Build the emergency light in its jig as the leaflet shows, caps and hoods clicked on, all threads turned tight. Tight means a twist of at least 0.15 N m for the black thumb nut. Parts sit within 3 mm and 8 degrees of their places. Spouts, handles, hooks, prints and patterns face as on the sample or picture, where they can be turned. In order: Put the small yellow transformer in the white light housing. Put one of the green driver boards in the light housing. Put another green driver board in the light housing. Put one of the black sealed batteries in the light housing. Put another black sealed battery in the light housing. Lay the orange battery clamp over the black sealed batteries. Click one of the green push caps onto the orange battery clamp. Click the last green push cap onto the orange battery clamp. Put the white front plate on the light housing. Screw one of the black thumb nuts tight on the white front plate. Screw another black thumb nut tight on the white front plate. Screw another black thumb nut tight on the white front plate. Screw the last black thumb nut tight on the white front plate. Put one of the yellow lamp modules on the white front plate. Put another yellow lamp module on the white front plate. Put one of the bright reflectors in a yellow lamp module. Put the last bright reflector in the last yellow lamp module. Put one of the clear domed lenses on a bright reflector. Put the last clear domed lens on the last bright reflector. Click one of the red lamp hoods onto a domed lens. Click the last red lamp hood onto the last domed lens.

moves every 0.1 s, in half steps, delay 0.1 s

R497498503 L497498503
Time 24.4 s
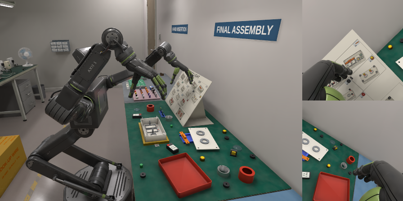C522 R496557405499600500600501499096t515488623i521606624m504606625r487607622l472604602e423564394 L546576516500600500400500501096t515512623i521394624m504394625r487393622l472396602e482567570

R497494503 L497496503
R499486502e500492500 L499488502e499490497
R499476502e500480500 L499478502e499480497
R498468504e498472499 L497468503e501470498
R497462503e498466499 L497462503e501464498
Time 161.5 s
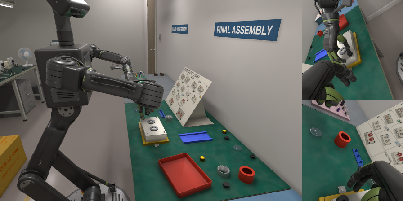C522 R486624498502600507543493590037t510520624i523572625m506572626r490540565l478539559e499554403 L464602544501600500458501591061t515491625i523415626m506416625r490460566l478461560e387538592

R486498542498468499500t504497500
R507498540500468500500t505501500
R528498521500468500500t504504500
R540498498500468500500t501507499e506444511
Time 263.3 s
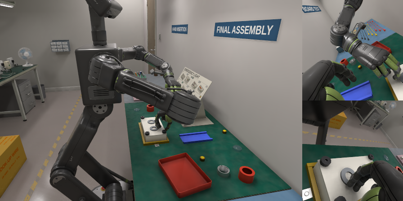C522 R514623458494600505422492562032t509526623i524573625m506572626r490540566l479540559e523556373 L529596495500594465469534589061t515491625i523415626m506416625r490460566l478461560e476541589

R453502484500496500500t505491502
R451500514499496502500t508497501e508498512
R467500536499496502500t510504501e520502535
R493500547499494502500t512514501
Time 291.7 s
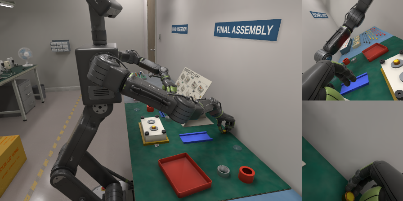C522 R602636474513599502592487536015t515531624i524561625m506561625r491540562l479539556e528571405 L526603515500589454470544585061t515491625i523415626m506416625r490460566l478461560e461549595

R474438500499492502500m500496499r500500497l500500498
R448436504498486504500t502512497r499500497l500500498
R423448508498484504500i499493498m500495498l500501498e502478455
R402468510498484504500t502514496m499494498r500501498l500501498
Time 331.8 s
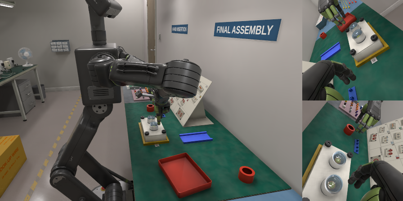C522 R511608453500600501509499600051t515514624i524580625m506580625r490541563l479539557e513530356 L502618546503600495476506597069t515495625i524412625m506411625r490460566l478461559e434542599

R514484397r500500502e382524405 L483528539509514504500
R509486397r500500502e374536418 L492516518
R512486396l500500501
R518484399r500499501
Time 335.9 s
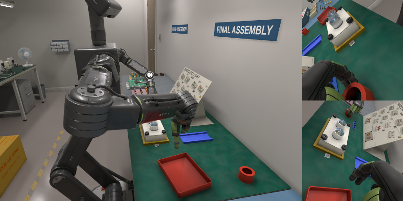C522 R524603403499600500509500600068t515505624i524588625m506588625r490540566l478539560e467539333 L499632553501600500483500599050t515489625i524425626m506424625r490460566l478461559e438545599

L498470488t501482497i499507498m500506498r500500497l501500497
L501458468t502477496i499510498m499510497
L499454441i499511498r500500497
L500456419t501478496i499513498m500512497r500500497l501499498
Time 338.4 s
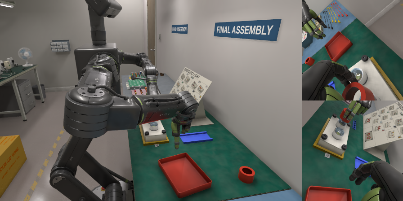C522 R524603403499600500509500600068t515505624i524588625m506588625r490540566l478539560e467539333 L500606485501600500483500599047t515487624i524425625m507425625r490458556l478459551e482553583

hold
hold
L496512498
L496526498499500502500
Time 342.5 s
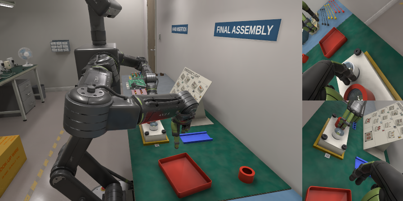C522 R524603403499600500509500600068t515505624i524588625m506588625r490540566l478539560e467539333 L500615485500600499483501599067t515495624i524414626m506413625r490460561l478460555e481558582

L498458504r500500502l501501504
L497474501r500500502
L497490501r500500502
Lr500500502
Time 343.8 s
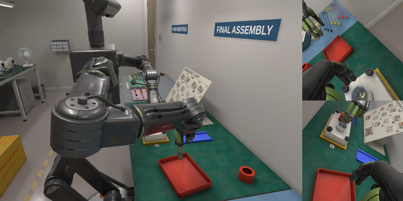C522 R525603381499600501510500600068t515505624i524588625m506588625r490540566l478539560e469539310 L501609464500600500483500599065t515493624i524414626m506413625r490460566l479461559e484555560

B497476500
B499490500
hold
hold
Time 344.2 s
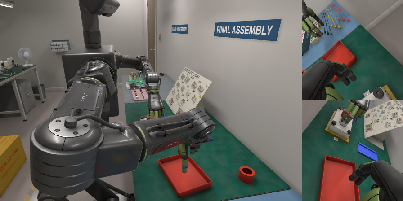C522 R526603373499600501510500600068t515505624i524588625m506588625r490540566l478539560e470539304 L502609455500600500483500599065t515493624i524414626m506413625r490460566l479461559e483554554

hold
R499502493500500500500
hold
hold
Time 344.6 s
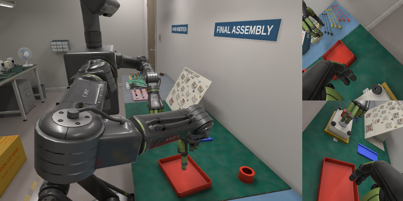C522 R526603374499600500509500600068t515505624i524588625m506588625r490540566l478539560e469539304 L502610456500600499483501599065t515493624i524414626m506413625r490460566l479461559e484555553

R497496501
hold
hold
R513492506 L504486511496498500500
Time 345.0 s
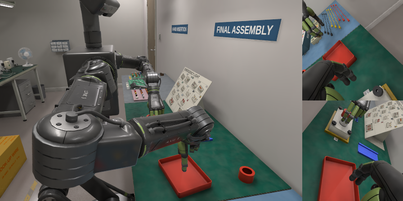C522 R526603373499600500509500600068t515505624i524588625m506588625r490540566l478539560e469539304 L502610456500600500483500599065t515493624i524414626m506413625r490460566l479461559e484555553

R532490507500502500500 L514472523494496499500
R555498515 L527468542489496500500
R572512520500502500500 L537470560485494500500
R586522524500504500500 L545472572482492501500
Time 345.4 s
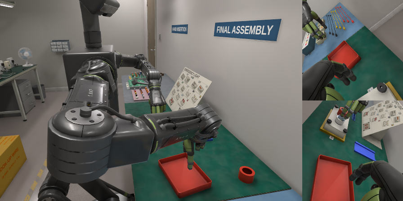C522 R535602375499600500510500599068t515505624i524588625m506588625r490540566l478539560e481537306 L506604462500600494481506598065t515493624i524414626m506413625r490460566l479461559e475550560

R590528524 L550472580482492501500
R593530523499504497500 L552474581482494501500
R591530522499504497500e586498548 L550476580481494503500
R592530520501504498500e583502551 L548478575481494503500
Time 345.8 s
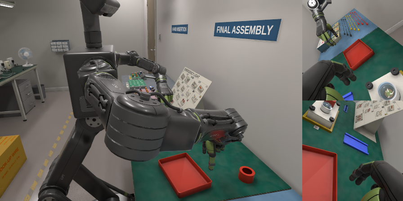C522 R555609380499600500513501599068t515505624i524588625m506588625r490540566l478539560e501536315 L517599478500598480475519595065t515493624i524414626m506413625r490460566l479461559e462548566

R593530521501504498500e578508556 L544480569484494502500
R593532523 L535490556488494502500
R591530522498504499500 L522498540491496501500
R585530519 L510500522
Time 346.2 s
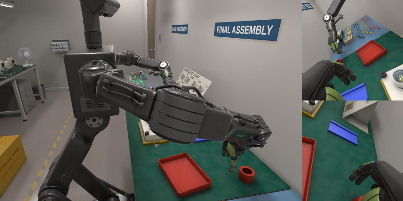C522 R575616385499600500515500599068t515505624i524588625m506588625r490540566l478539560e517539329 L526596492500595470471529591065t515493624i524414626m506413625r490460566l479461559e458548567

R577528518501504498500
R560528513 L498498499500500500500
R543524507
R521514502
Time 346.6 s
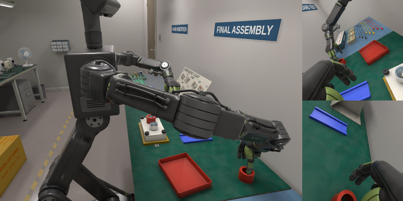C522 R591623389499600500517500598068t515505624i524588625m506588625r490540566l478539560e526547341 L527596493500595468470531590065t515493624i524414626m506413625r490460566l479461559e458549567

hold
hold
R498496499
hold
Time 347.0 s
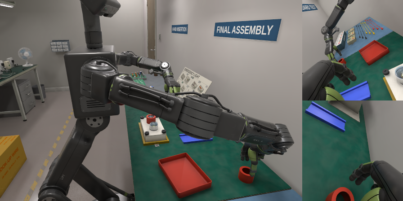C522 R593624389499600500518500598068t515505624i524588625m506588625r490540566l478539560e526548342 L527596493500595468470530590065t515493624i524414626m506413625r490460566l479461559e458549567

hold
L499500497
hold
hold
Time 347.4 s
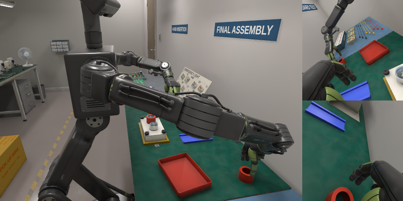C522 R593624389500600500518500598068t515505624i524588625m506588625r490540566l478539560e526548343 L527596493500595468470530591065t515493624i524414626m506413625r490460566l479461559e458549567

hold
R496516498e504504511
R496532498
R498536499
R498530499
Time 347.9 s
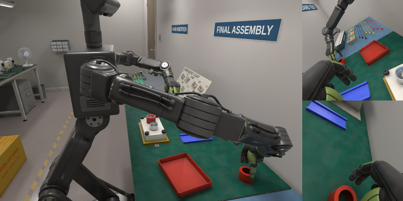C522 R593629389499600500518500598068t515505624i524588625m506588625r490540566l478539560e527550345 L527596493500595468470530591065t515493624i524414626m506413625r490460566l479461559e458548567

R498516499
hold
hold
hold
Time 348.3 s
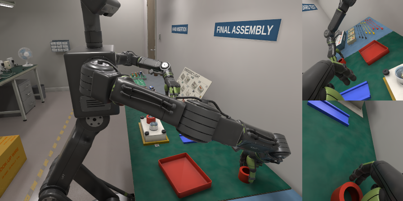C522 R593632389500600500518500598068t515505624i524588625m506588625r490540566l478539560e527552345 L527596493500595468470530591065t515493624i524414626m506413625r490460566l479461559e458548567

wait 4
R498498499t500507500i500495500m500495500
R498500499
Ri500495500m500495500
Rt500505500i500495500m500495500
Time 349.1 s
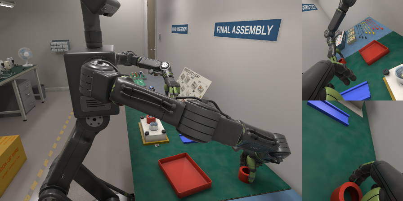C522 R593633389500600500518500598059t515511624i524584625m506584625r490540566l478539560e527552346 L527596493500595468470530591065t515493624i524414626m506413625r490460566l479461559e458548567

Rt500505500i500495500m500495500
Ri500495500m500495500
Rt500504500i500495500m500495500
Rt500499500i499500500m500495500
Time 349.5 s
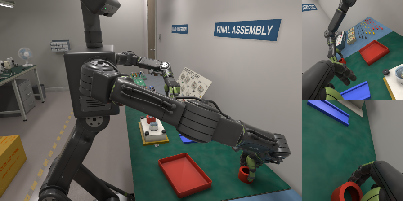C522 R593633389500600500518500598050t515514624i524579625m506578625r490540566l478539560e527552346 L527596493500595468470530591065t515493624i524414626m506413625r490460566l479461559e458548567

Rt501504500i499498500m500499500
R496496498t501513499i499495499m500496499r500501498l501501498
R496488498t501522497i499490499m500493498r500500497
R498482499t501522496i499489498m500491497r500500497l501501497
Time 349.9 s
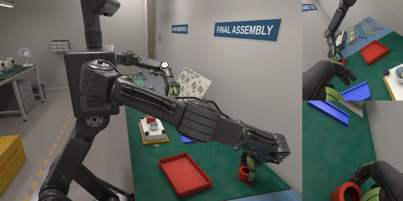C522 R593632389500600500518500598047t515516624i523579625m506578625r490541564l479540558e527552345 L527596493500595468470530591065t515493624i524414626m506413625r490460566l479461559e458548567

R498486499t501522495i499487498m500489497r500500497
Rr500500497l500500498
Rt502522496r500500497l500500498
Rr500500497l500500498
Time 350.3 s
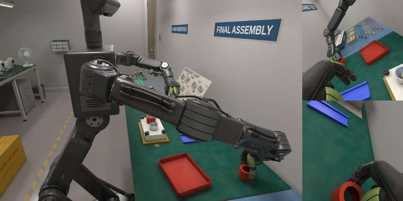C522 R593630389500600500518500598046t515516624i524578625m506577625r490540561l479540555e527551345 L527596493500595468470530591065t515493624i524414626m506413625r490460566l479461559e458548567

hold
Rr500501497l500501498 B502497500
B505493500
B504493500
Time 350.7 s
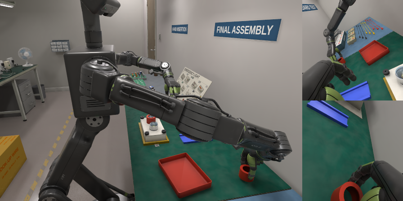C522 R593630388500600500518500598046t515516624i524578625m506577625r490541557l478541553e528551344 L528596493500595468470531590065t515493624i524414626m506413625r490460566l479461559e459548565

R502500496500500500500r499501499l500501498 L502498494
hold
hold
R494494504r500502499
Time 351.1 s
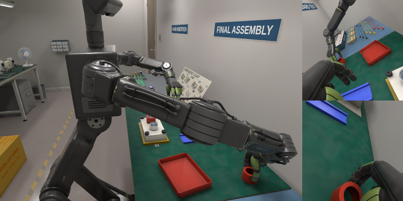C522 R594630386500600500518500598046t515516624i524578625m506577625r490542556l478542551e528551342 L529596491500595468470530591065t515493624i524414626m506413625r490460566l479461559e460548565

hold
hold
hold
hold
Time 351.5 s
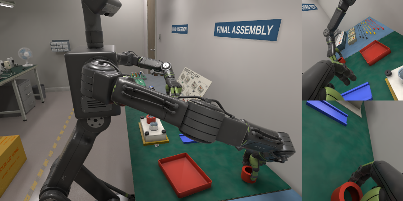C522 R594630387500600500518500598046t515516624i524578625m506577625r490543556l478542551e528551343 L529596491500595468470530590065t515493624i524414626m506413625r490460566l479461559e460548565

hold
R495494502
R487482510500504500500
R475472522500508500500
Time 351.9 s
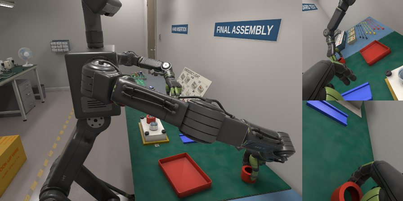C522 R593629388500600499519501598046t515516624i524578625m506577625r490543556l478542551e528549341 L529596491500595468470530591065t515493624i524414626m506413625r490460566l479461559e460548565

R455466539500510500500
R436468553500512500500
R422470564500516500500e484444471
R418474569500518500500
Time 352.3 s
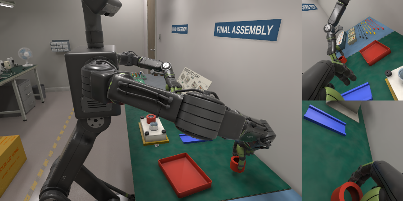C522 R581623398500600499528501596046t515516624i524578625m506577625r490543556l478542551e524540334 L529596491500595468470530591065t515493624i524414626m506413625r490460566l479461559e460548565

R421476568500516500500e497446497
R423478567502516501500e502456505
R428478560502516501500e508454517
R436476553501514503500e508462517
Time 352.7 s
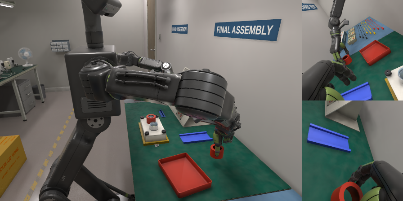C522 R565618412500600500539500592046t515516624i524578625m506577625r490543556l478542551e524528335 L529596491500595468470530590065t515493624i524414626m506413625r490460566l479461559e460548565

R437480551499512502500e503500503
R432480558499516502500e502534496
R425480563500518500500e508542506
R423476567501520498500e518532523
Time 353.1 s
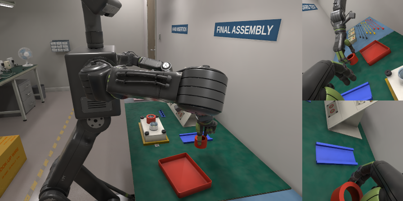C522 R550614424499600499548502587046t515516624i524578625m506577625r490543556l478542551e525532336 L529596491500595468470530591065t515493624i524414626m506413625r490460566l479461559e460548565

R422474571501520498500
R421474573501518498500
R419474572501518498500
R420476570500518500500
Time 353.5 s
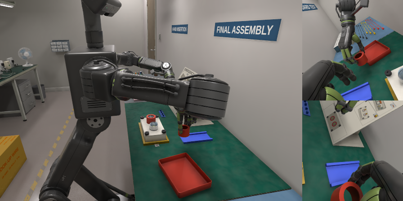C522 R533609439500600499560501580046t515516624i524578625m506577625r490543556l478542551e532538347 L529596491500595468470530590065t515493624i524414626m506413625r490460566l479461559e460548565

R418476569502518501500e537520607
R417476571502518501500e532516623
R420478570500518500500e523516634
R421484566500516500500e511516636
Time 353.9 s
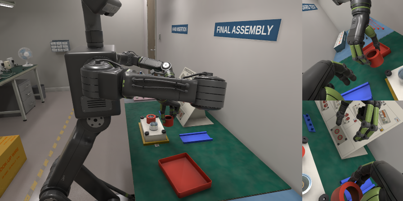C522 R515604455500600499570500571046t515516624i524578625m506577625r490543556l478542551e539542373 L529596491500595468470530591065t515493624i524414626m506413625r490460566l479461559e460548565

R428492560500516500500
R446510544500512500500
R465522526500508500500
R483520508500506500500
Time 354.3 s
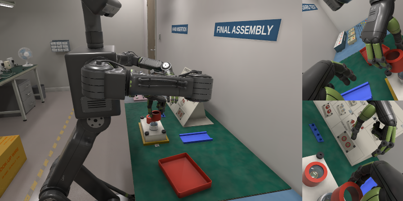C522 R504606465500600499576500565046t515516624i524578625m506577625r490543556l478542551e538548394 L529596492500595468470531590065t515493624i524414626m506413625r490460566l479461559e460549565

hold
hold
hold
R496512498502500501500
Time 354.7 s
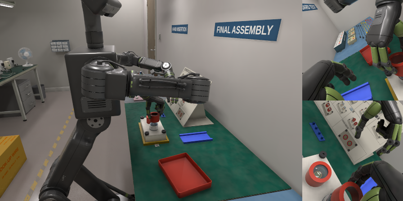C522 R503607465500600499577500564046t515516624i524578625m506577625r490543556l478542551e537549395 L529596491500595468470531591065t515493624i524414626m506413625r490460566l479461559e460549565

R492528499503500503500
R494536498
R497536497
R497534497
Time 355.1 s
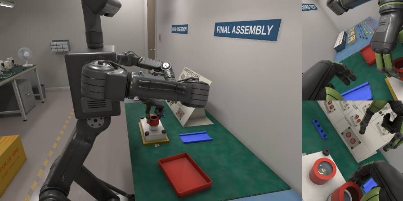C522 R502614466499600500577501564046t515516624i524578625m506577625r490543556l478542551e537554394 L529596491500595468470531590065t515493624i524414626m506413625r490460566l479461559e460549565

R499528497e497508501
R498522499e497508501
R498516499e497508501
R499508497
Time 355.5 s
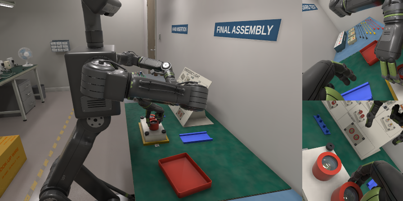C522 R502620466498600500577501564046t515516624i524578625m506577625r490543556l478542551e536557394 L529596491500595468470531590065t515493624i524414626m506413625r490460566l479461559e460548565

hold
hold
R499504497t503534491i498482497m500485496
R497510497t504543485i498477495m500480494
R497514497t504544485
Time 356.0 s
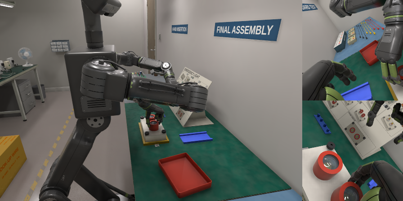C522 R502620466499600501577501564046t515516624i524577625m506576625r490543556l478542551e536557394 L529596491500595468470531590065t515493624i524414626m506413625r490460566l479461559e460548565

R497518497t504544484i497476495m499479494
R497522497
R498526495
R496532494
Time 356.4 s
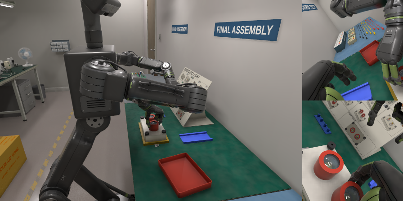C522 R502621466499600502577500564045t514517624i523577625m505576625r490543556l478542551e535558394 L529596491500595468470531590065t515493624i524414626m506413625r490460566l479461559e460548565

R497536492
hold
hold
R499522493
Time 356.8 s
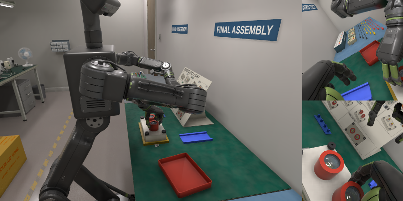C522 R502621466500600502577499564045t514517624i523577625m505576625r490543556l478542551e535558394 L529596491500595468470531590065t515493624i524414626m506413625r490460566l479461559e460548565

R500512496
R502504496
R502498496
R502496496e504488502
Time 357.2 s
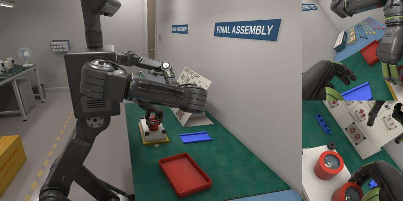C522 R502620466499600501577501564045t514516624i523577626m505576625r490543556l478542551e536558394 L529596492500595468470531590065t515493624i524414626m506413625r490460566l479461559e460548565

R500494496e503488503
Re502496501
Ri498477494m500479492
hold
